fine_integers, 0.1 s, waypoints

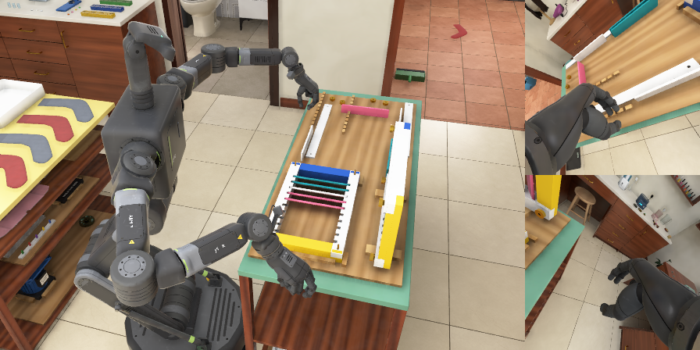R 454 -389 141, 0 0 -100, 93 -37 0, 50, tips 15 14 124, 24 79 126, 6 80 126, -10 40 66, -21 39 59. L 486 580 120, -16 0 -99, -99 6 16, 16, tips 15 -31 124, 24 -62 125, 6 -62 125, -10 -40 66, -22 -39 60. Base. Camera 452 -1198 1171, -7 78 -63, 100 7 -3
45439,-38895,14060,26040,17561,30,5033,1508,1431,12448,2413,7931,12593,646,7997,12583,-1009,4020,6599,-2110,3938,5931,48556,58004,11980,20740,-21939,-1713,1627,1476,-3097,12398,2416,-6202,12525,626,-6247,12489,-1005,-3997,6606,-2156,-3871,5965,0,0,0

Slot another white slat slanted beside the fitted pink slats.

45470,-38943,14034,25982,17672,67,5101,1492,1413,12446,2415,7919,12593,643,8019,12578,-1016,4017,6580,-2078,3942,5935,48346,61296,11676,22005,-21020,-1390,1688,1473,-3075,12401,2415,-6367,12521,626,-6347,12578,-1010,-3986,6603,-2130,-3875,5974,14,-46,8
